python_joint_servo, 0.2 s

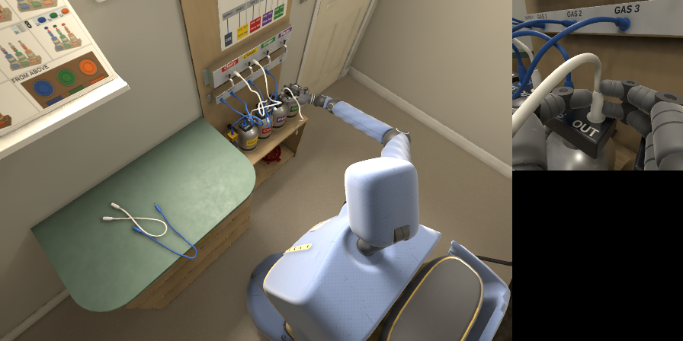R joints 17 62 -29 68 -4 44 149, 880 -672 798, 83 56 -2, 56 -83 0, 7, tips 0 -17 158, 15 11 160, -15 15 160. Torso joints 642. Base. Camera 146 279 1950, 33 -35 -88, -67 -74 5
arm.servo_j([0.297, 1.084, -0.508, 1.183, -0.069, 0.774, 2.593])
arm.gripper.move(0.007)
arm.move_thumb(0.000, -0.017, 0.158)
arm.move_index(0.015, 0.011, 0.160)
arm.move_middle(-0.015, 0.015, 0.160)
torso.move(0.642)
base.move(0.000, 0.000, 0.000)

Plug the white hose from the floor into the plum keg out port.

arm.servo_j([0.292, 1.080, -0.505, 1.181, -0.064, 0.780, 2.592])
arm.gripper.move(0.020)
arm.move_thumb(0.000, -0.025, 0.159)
arm.move_index(0.015, 0.023, 0.160)
arm.move_middle(-0.015, 0.023, 0.160)
